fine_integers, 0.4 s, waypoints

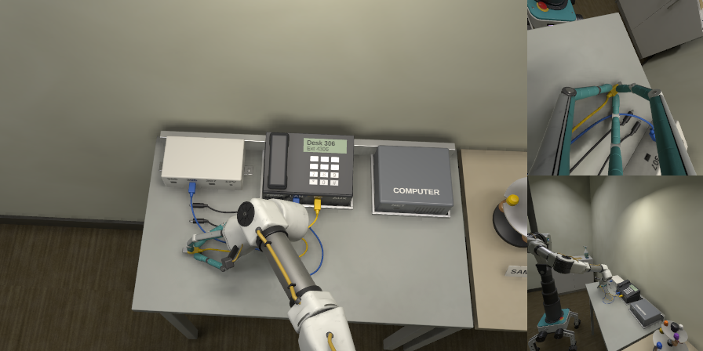R 550 -84 17, -19 66 -73, 74 59 34, 10, tips 0 -13 200, 7 5 200, -10 7 199. Base. Camera 267 -347 1248, 38 12 -92, 29 -96 -1
54994,-8375,1691,-9634,-23689,-8001,997,0,-1329,19986,708,459,20001,-1002,736,19873,0,0,0

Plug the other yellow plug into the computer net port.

54992,-8422,1546,-9649,-23713,-7972,0,0,-78,19686,796,453,19898,172,-167,19349,8,-2,0
